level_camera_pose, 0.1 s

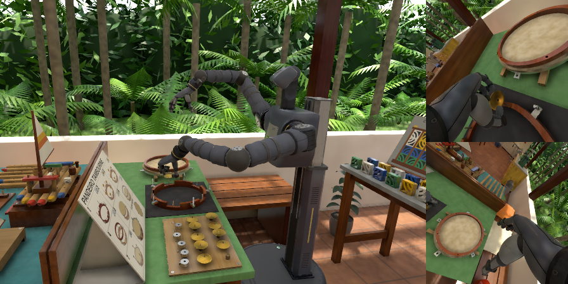R -170 253 1603, 0 100 0, -99 0 -17, 96, tips 15 -12 123, 21 106 124, 4 106 125, -13 107 122, -28 104 102. L -198 533 1288, -2 100 1, 90 2 -44, 23, tips 17 -20 107, 17 -72 108, 6 -44 64, -10 -41 58, -21 -41 52. Base. Camera 581, 1 26 97, 100 -4 0
R458563651500600500401500483096t500500500i500500500m500500500r500500500l500500500 L450633572498600501590502456023t500500500i500500500m500500500r500500500l500500500 B500500500

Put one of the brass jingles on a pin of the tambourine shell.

L450635572498600501590503456008t499498499i501505498
